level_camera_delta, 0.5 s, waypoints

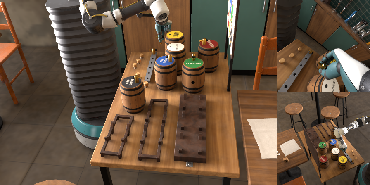R 46 741 1430, -1 100 -1, 16 1 99, 7, tips 16 33 124, 24 57 126, 5 53 124, -10 43 56, -22 42 51. Base. Camera 918, -6 60 79, 100 10 0

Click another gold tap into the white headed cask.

R546461450500507499493t502514495i497489496m501497498r500501500l500500500
